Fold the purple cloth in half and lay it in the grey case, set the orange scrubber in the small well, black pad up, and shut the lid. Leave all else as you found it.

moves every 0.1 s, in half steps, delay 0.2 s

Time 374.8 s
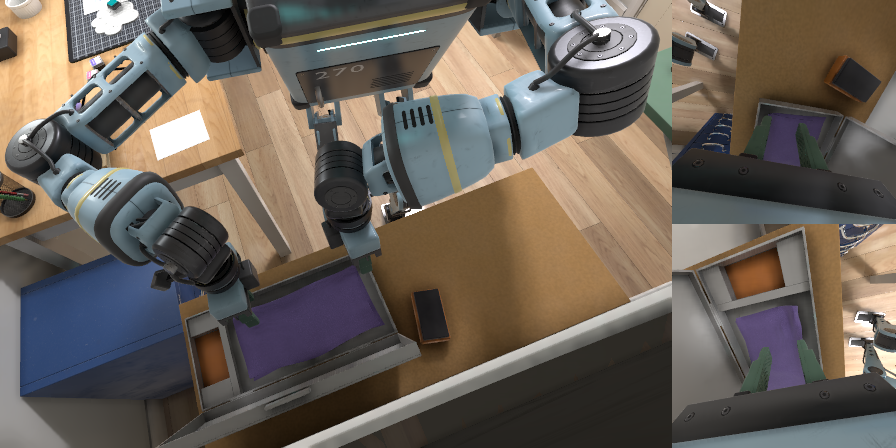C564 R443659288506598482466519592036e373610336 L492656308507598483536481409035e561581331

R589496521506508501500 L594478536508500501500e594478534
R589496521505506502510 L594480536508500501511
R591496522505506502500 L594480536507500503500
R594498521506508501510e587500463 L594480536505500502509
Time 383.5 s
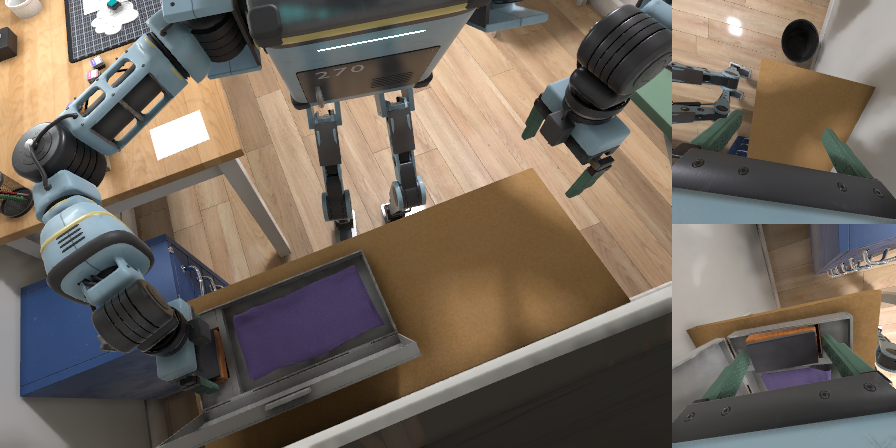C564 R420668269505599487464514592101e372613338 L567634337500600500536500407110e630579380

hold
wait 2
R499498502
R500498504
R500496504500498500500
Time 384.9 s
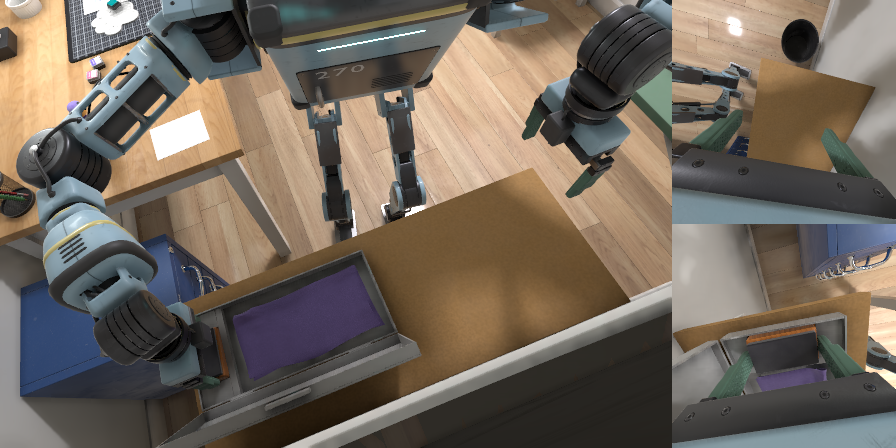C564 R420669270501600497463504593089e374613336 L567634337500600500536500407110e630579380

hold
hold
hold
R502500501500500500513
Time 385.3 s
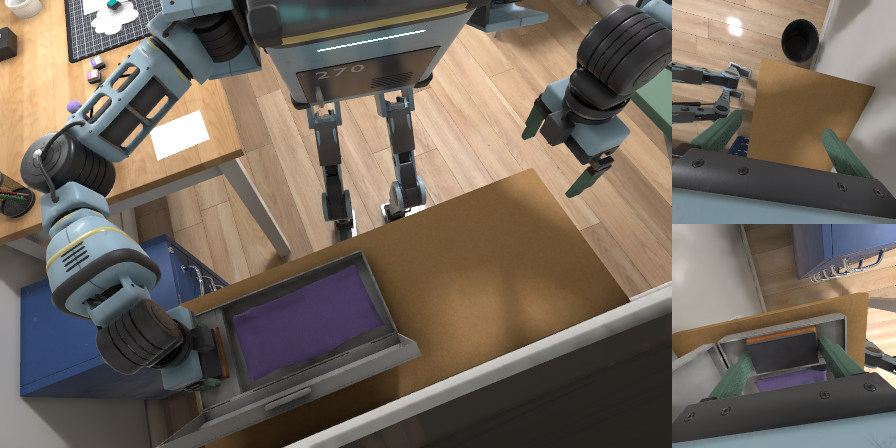C564 R420669270500600500463500593089e376613334 L566634337500600500536500407110e630579380

hold
hold
hold
R500488500
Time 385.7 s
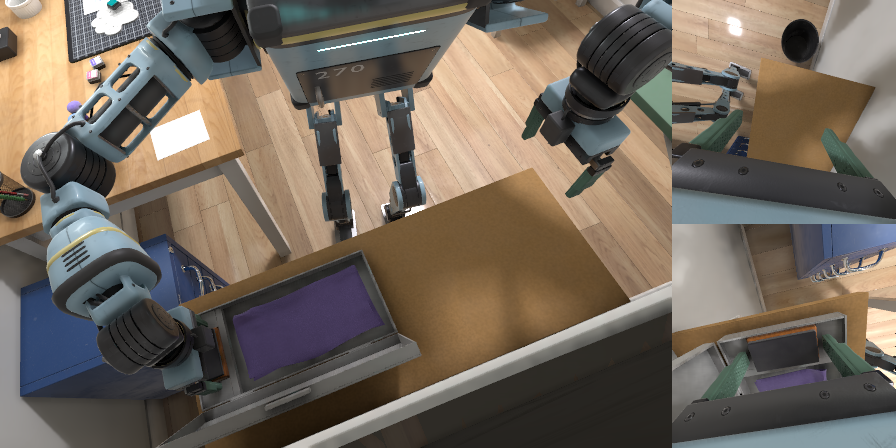C564 R420669270500600500463500593102e377613334 L566634337500600500536500407110e630579380

R500466500
R507442499498500495491
R521426498496498489500e496470498
R536416499492496483485
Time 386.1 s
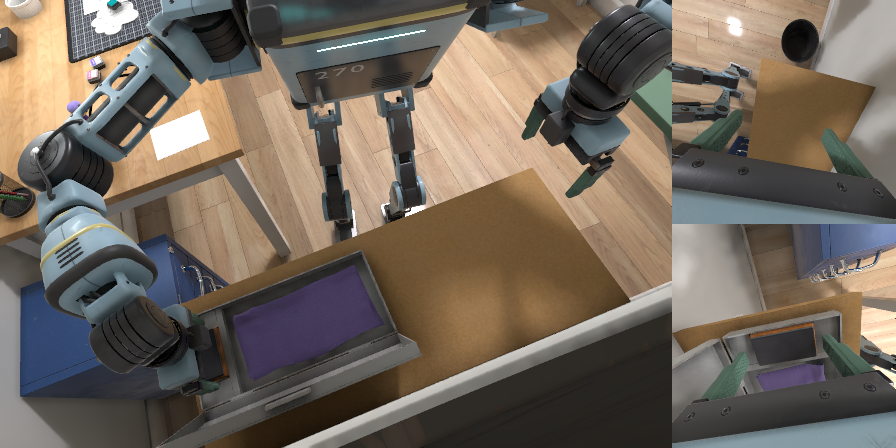C564 R420664270500600500463500593101e376612334 L566634337500600500536500407110e630579380

R549416498490496478500
R556416497490496474485
R559416496489496471500
R561414497488496473485
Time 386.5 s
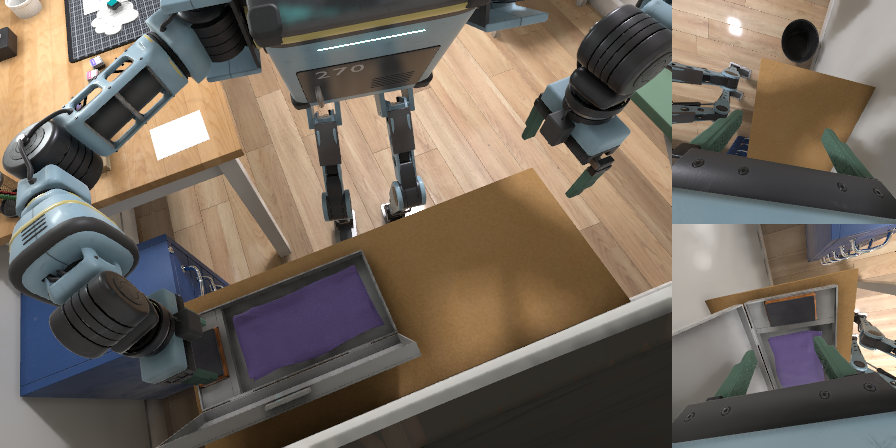C564 R429646269514599494462511592073e375606334 L567634337500600500536500407110e630579380

R561416497488496473500e504482495
R566422490488496473488e511482490
R573432478488494473500
R581454467490496474500
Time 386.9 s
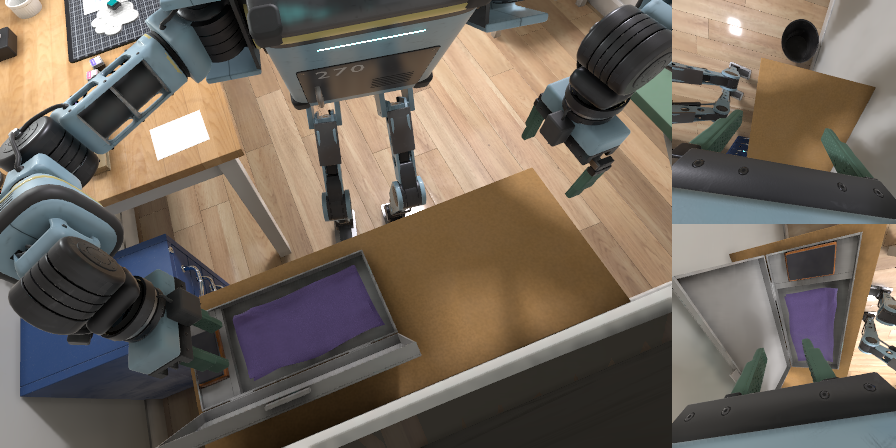C564 R442628268535593486463528589044e376603333 L566635337500600500536500407110e630579380

R584480455492496479497
R573500454494498484500
R552508462495500491500
R529508476498500495500
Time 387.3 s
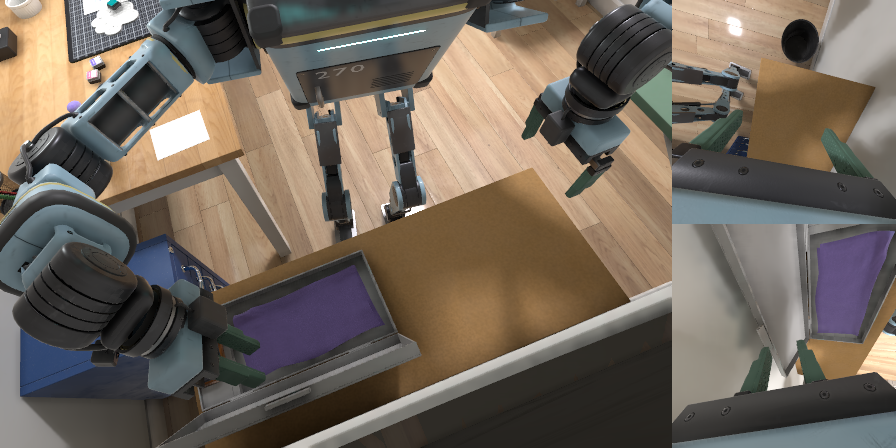C564 R460620260551584481466540585036e384602326 L566634337500600500536500407110e630579380

R514504489
R503502497498500499500
hold
hold
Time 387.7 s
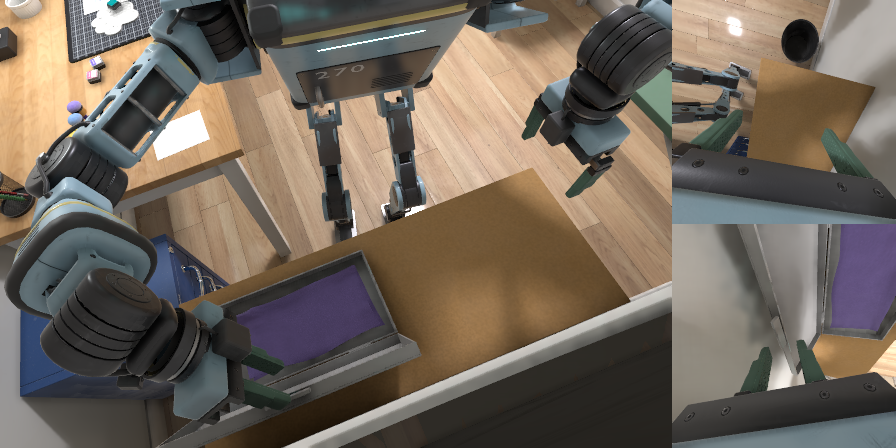C564 R465621256554582480467542585036e391604323 L566634337500600500536500407110e630579380

hold
R501516492
R505534485
R507540484
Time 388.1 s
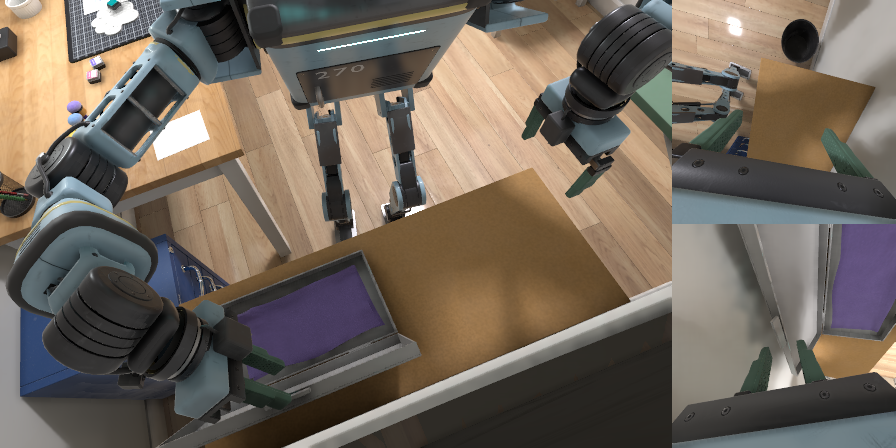C564 R465621256554582479467543584036e390604323 L566634337500600500536500407110e630579380

R506532487500500500497
R498514505
R488496527498500499500e471496515
R481488542496500498500
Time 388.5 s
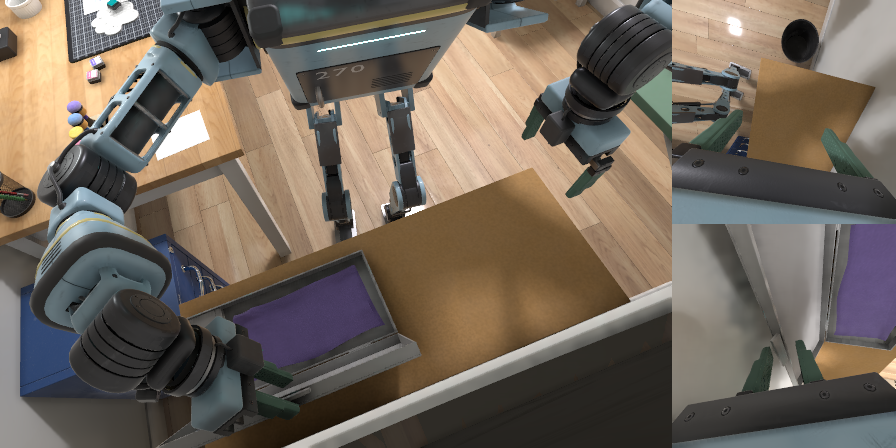C564 R467629253553582480467542584033e392607322 L567634337500600500536500407110e630579380

R480490550495500498497
R476494557492500499500
R473498565491500496500
R472504571489500495500
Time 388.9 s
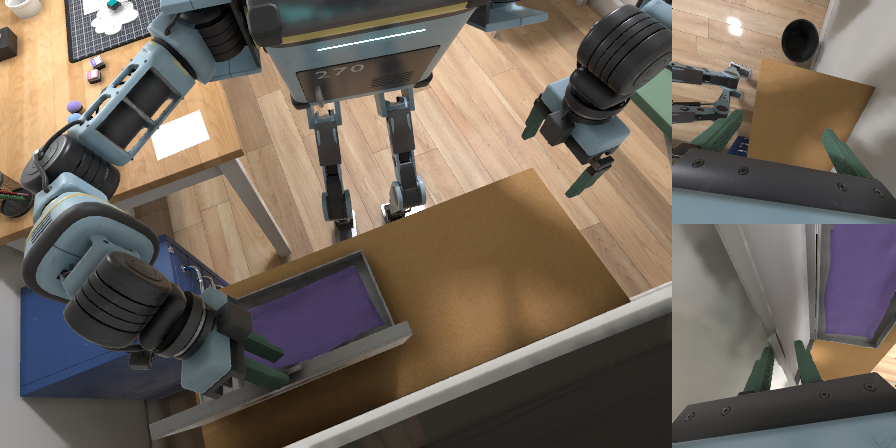C564 R463627262554581477468546583030e384607327 L566634337500600500536500407110e630579380

R471512573489500495500
R470520572487498494500
R470530570485498493507e435496580
R473540565484500493500
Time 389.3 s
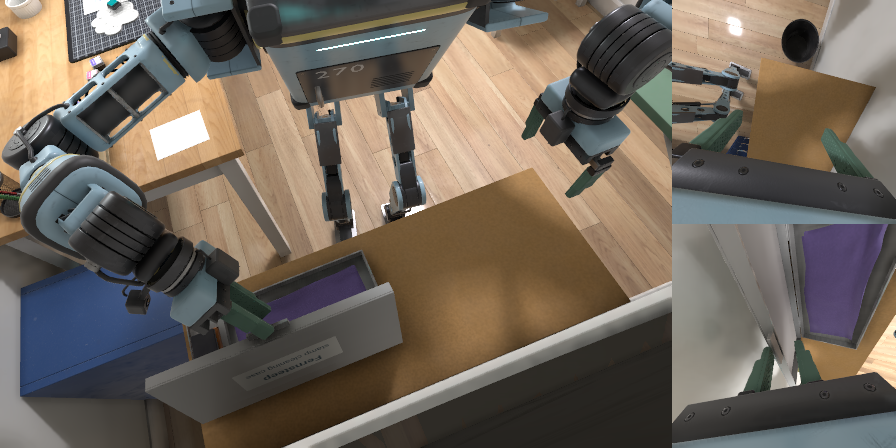C564 R457628278557576469470554578030e370609339 L566634337500600500536500407110e630579380

R476548557481500494505
R480556550481500494500
R480562544484500493500
R483566536485500493500
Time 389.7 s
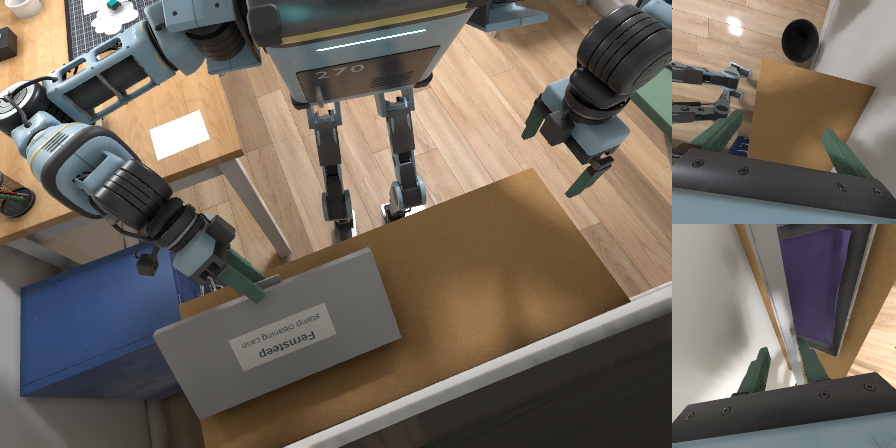C564 R451638292561568459473566570040e357608358 L566634337500600500536500407110e630579380

R487566529489498495500
R492560523491498496500
R493556515493500497500
R496550509496500498500
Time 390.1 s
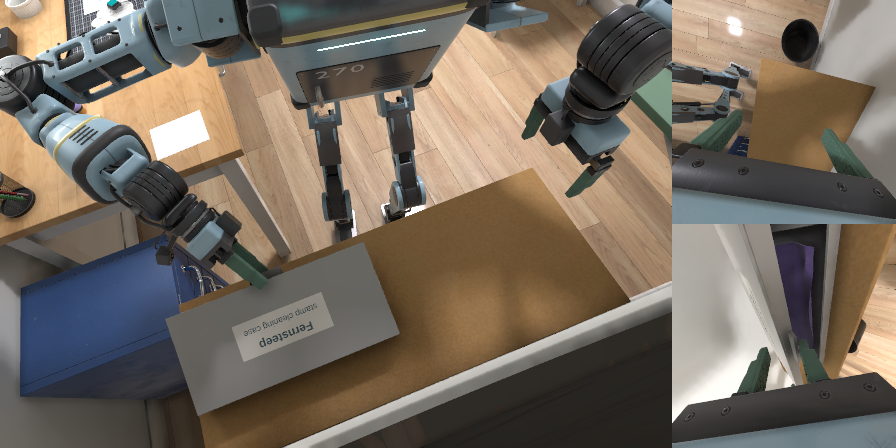C564 R448652299564561453475574563040e352607370 L566634337500600500536500407110e630579380

R498542505497500501500
R498536504
R499532502498500499500
R500528500
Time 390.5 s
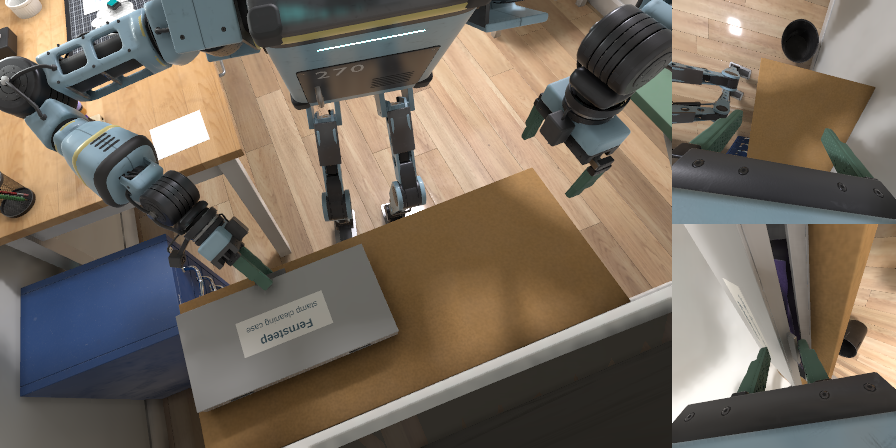C564 R447662301564559451476576560040e352608372 L566634337500600500536500407110e630579380

R500526500
R498524499
R498526499
R498520499
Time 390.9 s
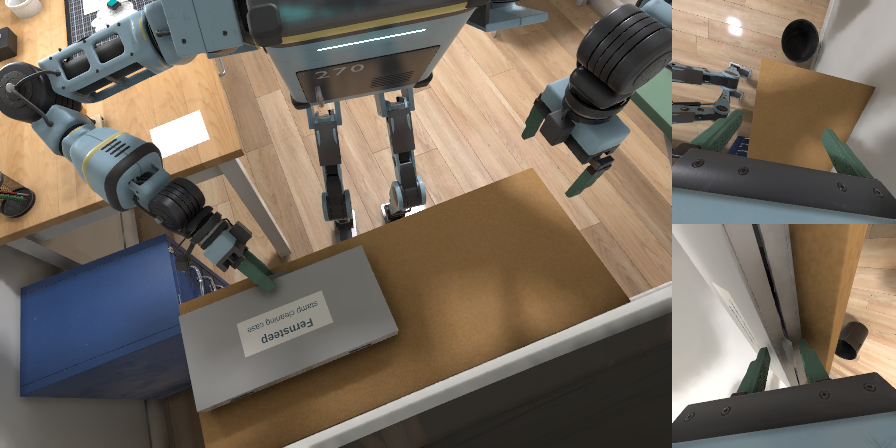C564 R447667302565557450477577559041e352610372 L566634338500600500536500407110e630579380

hold
hold
R495504502
R490490507
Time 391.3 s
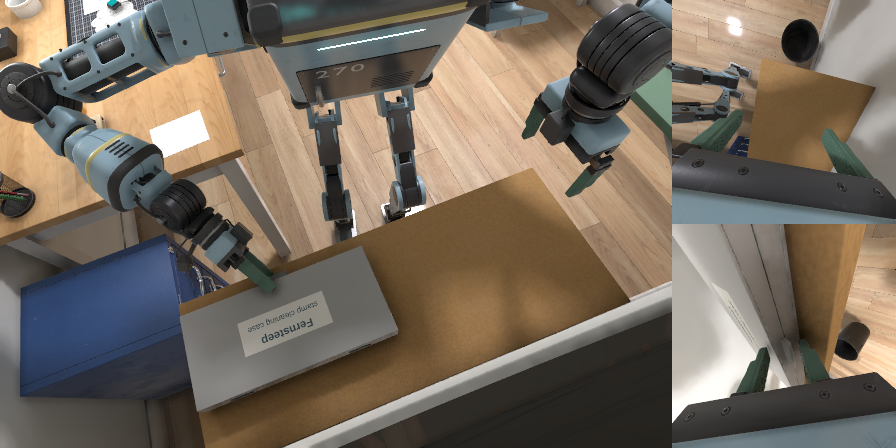C564 R447667302566556450477579557042e352611372 L567634338500600500536500407110e630579380

R477474518
R466458526504500502520
R466448522507502503500
R472438514511500505539
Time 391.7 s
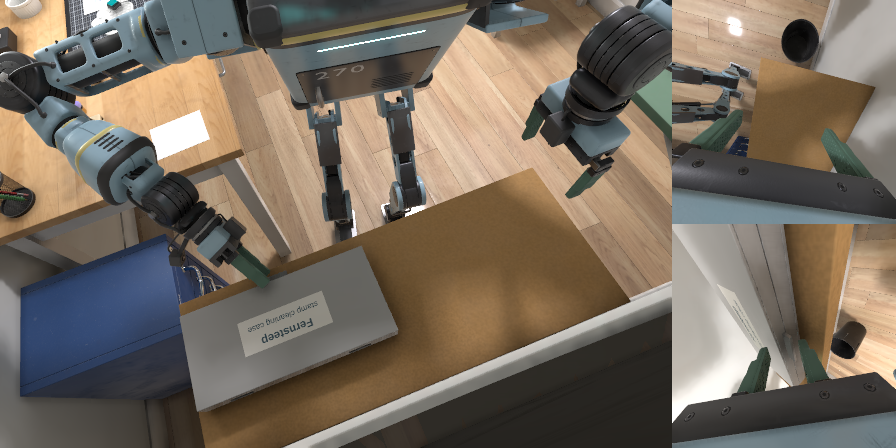C564 R444664304565558451477577560040e351607374 L566634337500600500536500407110e630579380

R473430507515500507500
R473424505517500506520
R478430505515500505500e497486521
R484446506512500503500
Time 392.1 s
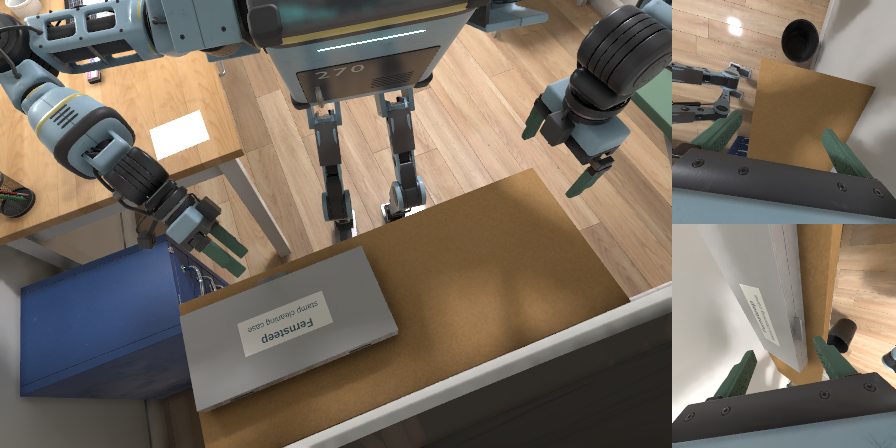C564 R437649307562565456474570566087e349596383 L567634337500600500536500407110e630579380

R491468505508500501500
R497488501
hold
hold
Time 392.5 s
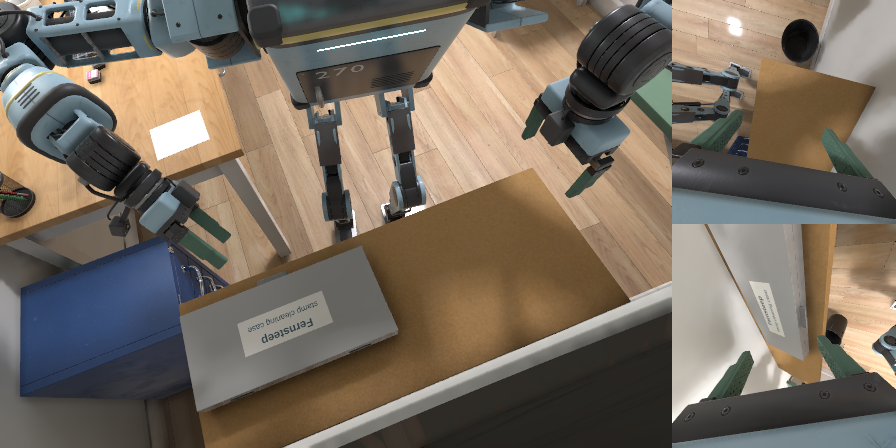C564 R434639308560569461472564571090e349594386 L566634337500600500536500407110e630579380

hold
hold
hold
hold
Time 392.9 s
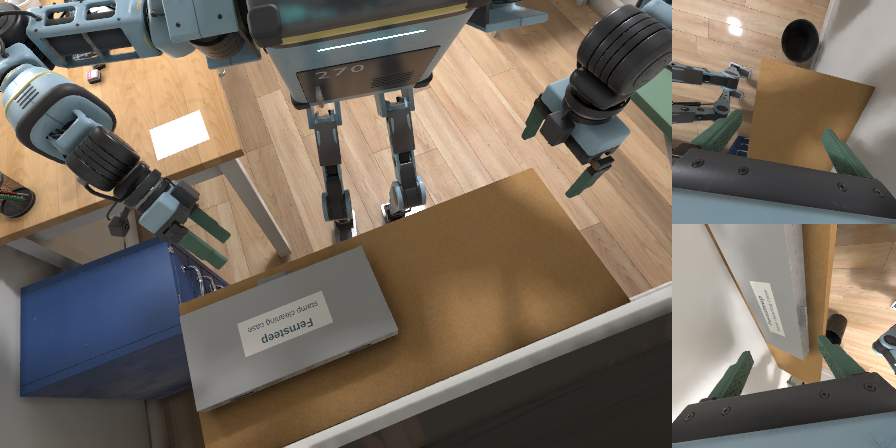C564 R434639308561569461472564571090e349594386 L566634337500600500536500407110e630579380

hold
hold
hold
hold
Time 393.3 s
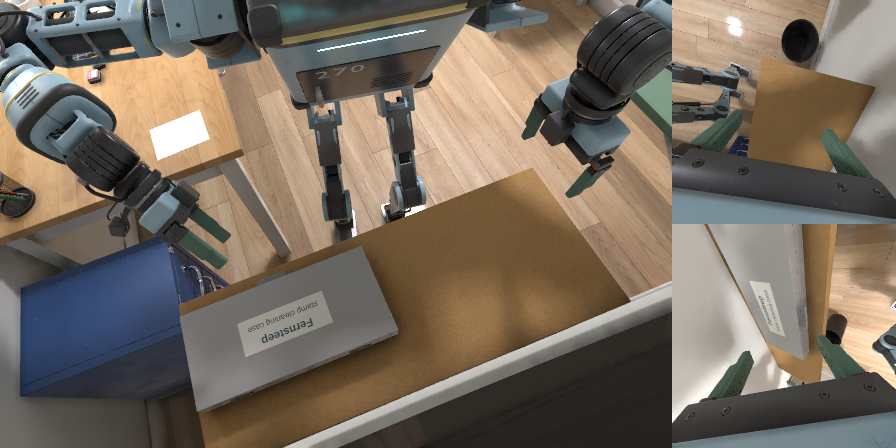C564 R434639308561569461472564571090e349594386 L566634337500600500536500407110e630579380

done
